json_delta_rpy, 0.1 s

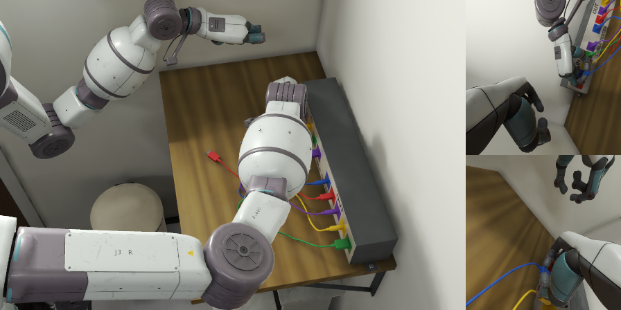R 740 280 51, 35 4 -94, 6 100 6, 4, tips 24 41 133, 27 74 136, 9 56 78. L 652 445 179, 55 42 -72, -81 45 -36, 5, tips 24 -40 133, 27 -77 135, 9 -54 93. Base. Camera 418 -640 1205, 10 58 -81, 98 -18 -1

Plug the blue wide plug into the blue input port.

{"right": {"position": {"x": 2.4, "y": 0.1, "z": -1.2}, "rotation": {"roll": 0.2, "pitch": 0.4, "yaw": 0.2}, "grip": 0.00}}
